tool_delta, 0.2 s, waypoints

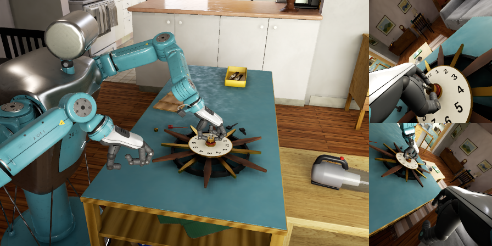R -136 492 673, 0 100 0, 97 0 22, 28, tips 16 17 107, 17 77 107, 6 44 74. L 104 598 994, -1 100 1, -100 -1 7, 11, tips 18 -28 107, 18 -64 107, 6 -45 62. Base. Camera 655, 1 47 88, 100 -1 0

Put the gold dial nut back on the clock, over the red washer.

R500500500500500500501t500500500i500500500m500500500 L500499502500500554489t500496497i501506498m500500500 B500500500
